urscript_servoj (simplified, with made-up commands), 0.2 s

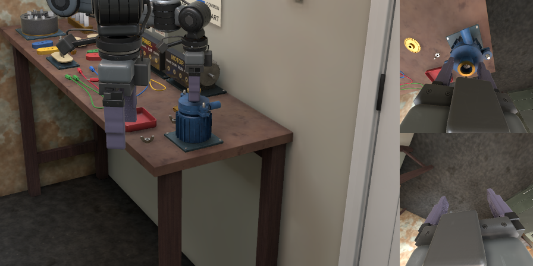R joints -34 98 15 101 -69 3 105, 363 -552 1175, 0 0 -100, 0 -100 0, 94. L joints 0 0 -13 92 -5 -92 22, 422 154 963, 0 0 -100, 8 -100 0, 58. Torso joints 769. Base. Camera 557 -1520 1622, -6 90 -42, 100 8 1
right: servoj([-0.5985, 1.7156, 0.2531, 1.7589, -1.2052, 0.0532, 1.8304])
right: rq_move(0)
left: servoj([-0.0009, 0.0034, -0.2260, 1.6012, -0.0790, -1.5981, 0.3881])
left: rq_move(99)
set_torso([0.769])
set_base([0.000, 0.000, 0.0000])

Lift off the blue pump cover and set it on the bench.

left: rq_move(207)
set_base([0.000, 0.000, -0.0002])
